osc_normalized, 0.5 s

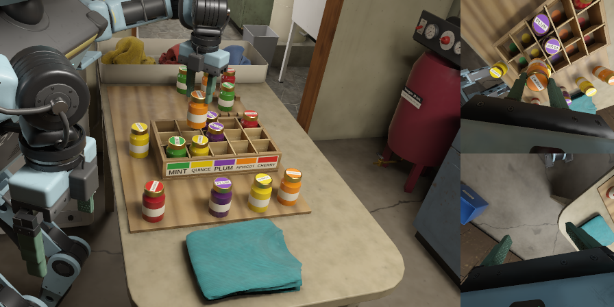R 379 -323 1039, 0 0 -100, 0 100 0, 110. L 408 255 979, -1 -1 -100, 96 -27 0, 42. Base. Camera 625 -697 1470, -10 83 -55, 97 21 13

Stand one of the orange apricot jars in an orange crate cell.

[0.000, 0.000, 0.000, 0.000, 0.000, 0.000, -1.00, 0.315, 0.620, -0.019, 0.000, 0.000, 0.000, 0.38, 0.000, 0.000, 0.000]
